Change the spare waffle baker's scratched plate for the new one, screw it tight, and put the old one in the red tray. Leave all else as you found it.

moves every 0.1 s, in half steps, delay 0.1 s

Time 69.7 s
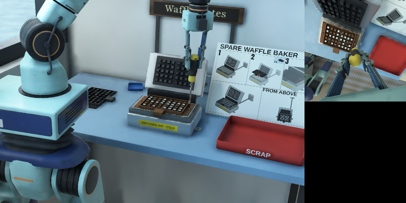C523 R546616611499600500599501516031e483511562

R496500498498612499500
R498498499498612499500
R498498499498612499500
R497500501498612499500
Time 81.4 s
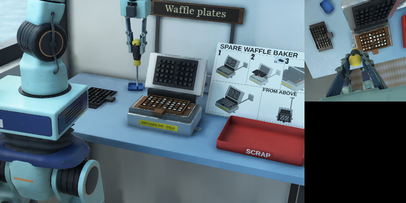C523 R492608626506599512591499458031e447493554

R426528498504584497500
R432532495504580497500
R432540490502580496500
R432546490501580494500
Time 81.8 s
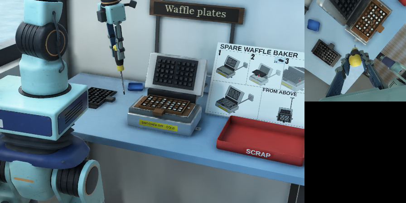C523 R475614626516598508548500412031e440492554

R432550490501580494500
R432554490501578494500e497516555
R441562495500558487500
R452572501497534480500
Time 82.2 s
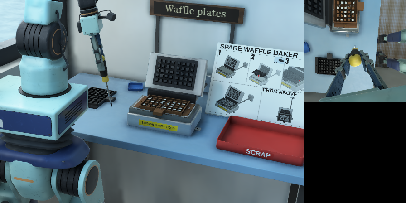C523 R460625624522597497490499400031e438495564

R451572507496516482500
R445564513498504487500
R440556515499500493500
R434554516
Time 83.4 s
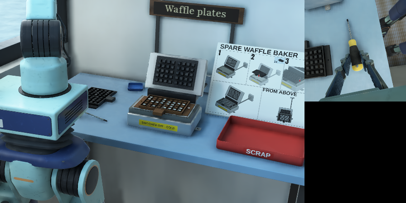C523 R428668631537592490475500403032e417524605

R495520502
hold
hold
R500500500499500502516
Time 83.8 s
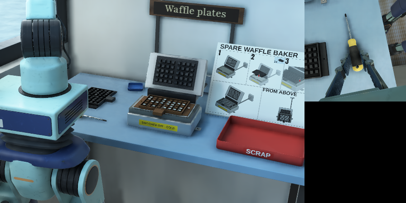C523 R427673631536593491475500403032e415527607

hold
hold
hold
hold
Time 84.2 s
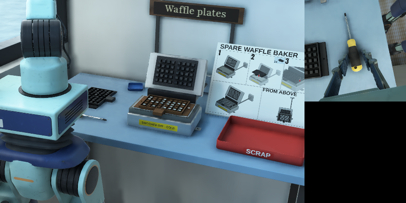C523 R427673631536593490475499403048e415527608

hold
R495480502503500499472
R495460502
R523446496501502503500
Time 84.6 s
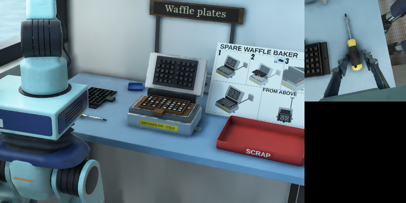C523 R426670631536593491475501403045e415526606

R558446493501502507500
R589456487501502510500
R604468481501502510500e580462466
R608474481502502508500e581468464
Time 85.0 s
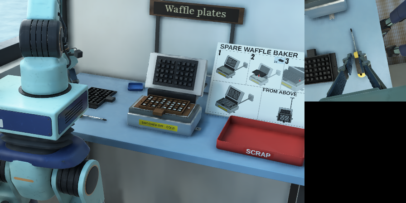C523 R441660629531595492474500404020e425515599

R610474482502502508500
R610474482501502510500
R611474481502502508500
R611474481502502508500
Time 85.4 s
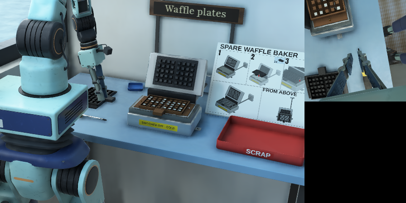C523 R465654625524597493472500404020e443509590

R611474481502502508500
R610474482502502508500e575494450
R609474484502502508500
R613474482504502509500
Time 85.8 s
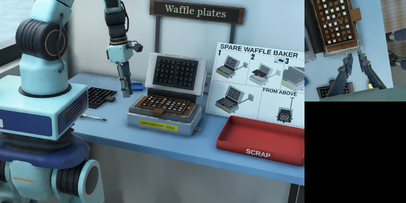C523 R490648621517598495471500404020e459506579

R613474482504502509500
R613476482504502509500
R610484482502502508500
R614498483501502510500e574536470
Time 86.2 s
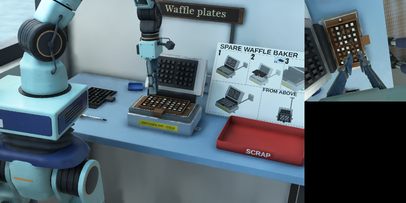C523 R515643616510599497469501405020e474508569

R610514482504502509500e579548472
R604528481504502509500
R590536485503502506500
R567536491503502504500
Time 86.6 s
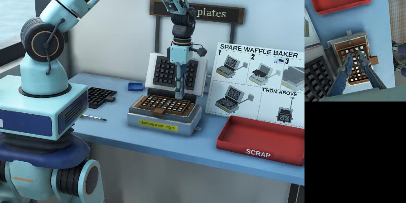C523 R538646612502600499468500405020e490518563

R545528493504502502500
R520512497
hold
R499500502
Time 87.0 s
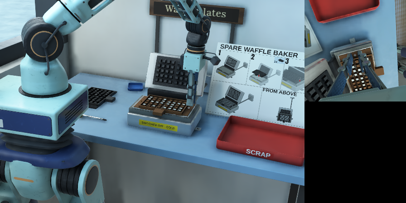C523 R546651611500600501467501406020e498526562

hold
R500502500
R501512503497498501500
R500526504
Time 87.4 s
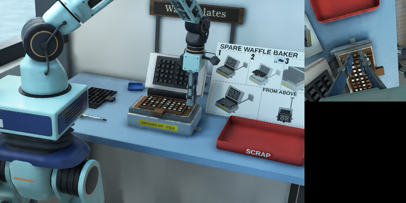C523 R546651611500600501467501406020e498526562

R503530504
R502524501
R500512500
hold
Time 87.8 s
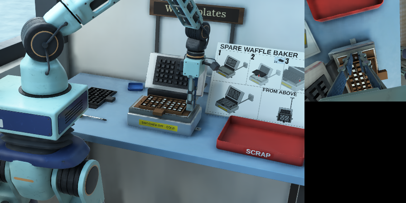C523 R547657612500600500467500405020e500530565

R500502500
hold
R500502500500500500481
hold
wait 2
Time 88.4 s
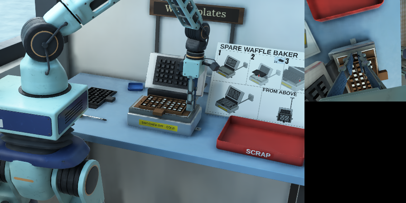C523 R547657612500600500467500405013e500530565

hold
hold
hold
hold
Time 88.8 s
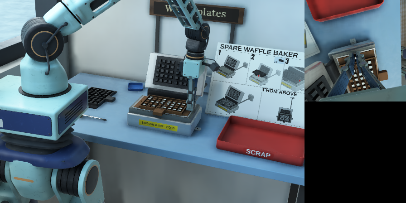C523 R547657612500600500467500405008e500530565

hold
R500498500
R500494500
R500492500
R500490500
R500490500
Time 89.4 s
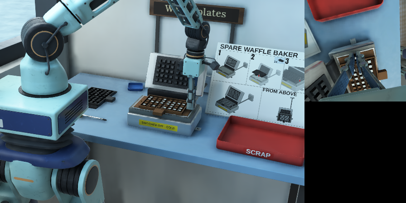C523 R547656612500600500467500405008e499529565

R500492500
R500494500
hold
hold
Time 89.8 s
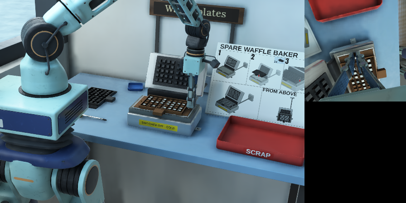C523 R547654612500600500467500405008e499528564

R488488505501496498500
R471474511501490498500
R439472524500480500500e474468497
R410478535499470502500
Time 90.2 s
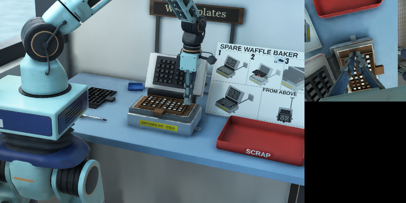C523 R542651614501600500473501404008e497525564

R397480542499464502500
R388478546500460500500
R389480544500460500500
R390482547499460502500e464478517
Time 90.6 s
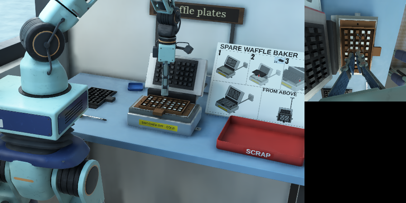C523 R519646623501600501501500400008e488517567

R397488555499462502500e474490522
R398496565499460502500
R407506575499458502500
R417514585501458503500
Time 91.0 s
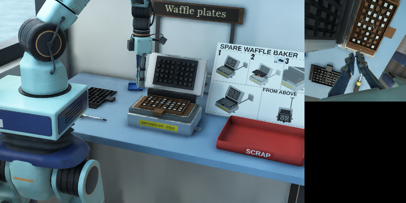C523 R496644636501600500531499405008e480514573

R430524591502460501500
R435532599502460501500
R443536601502462501500e497562572
R446536603503462499500e493568571
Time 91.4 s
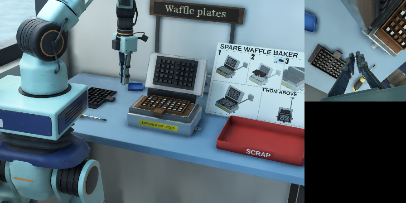C523 R480650657500600499558500419008e478523587

R446536603503462499500e484572571
R444538602503462499500e475578571
R444538602503462499500e469584570
R446538603503462499500
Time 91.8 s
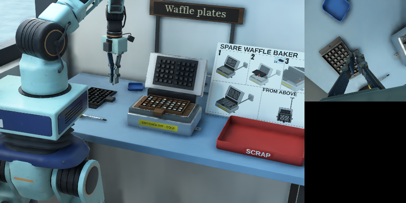C523 R468658679500600499580500439008e475539603

R448534599503462499500
R454534589503466499500
R468534562503478499500
R484532534503488499500
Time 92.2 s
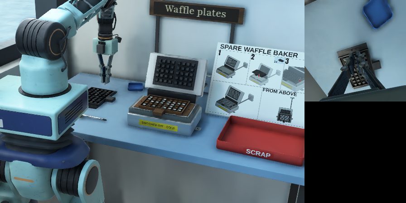C523 R457666699500600499593500462008e464561617

R495518513
hold
R502500501502500501500
hold
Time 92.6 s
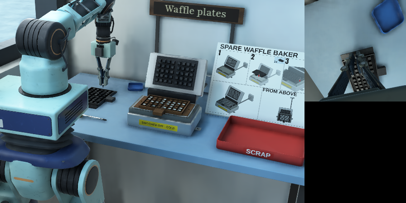C523 R456669702500600500594500465008e460567620

hold
R503500499
R504500500
R506502501
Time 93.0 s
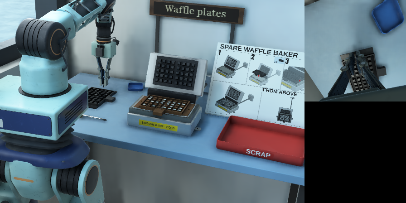C523 R456670702500600500594500465008e460567620

R506504501
R504506500
R503508499
R500510500
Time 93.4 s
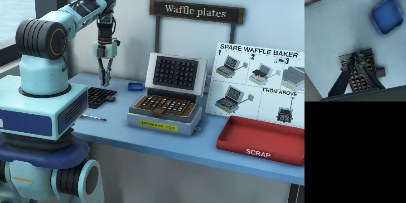C523 R457670702500600500594500465008e461568620

R500510500
R498510499
R500508500
R500506500
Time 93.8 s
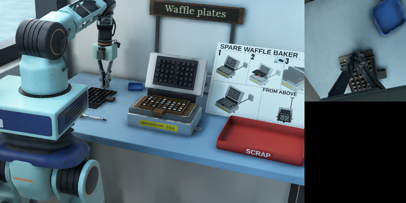C523 R457673702500600500594500465008e460570620

R500506500
R500508500
R500508500
hold
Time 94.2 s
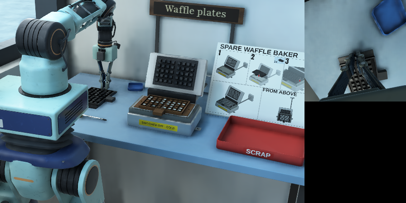C523 R457674702500600500594500465008e460571621

R500500500
hold
hold
hold
hold
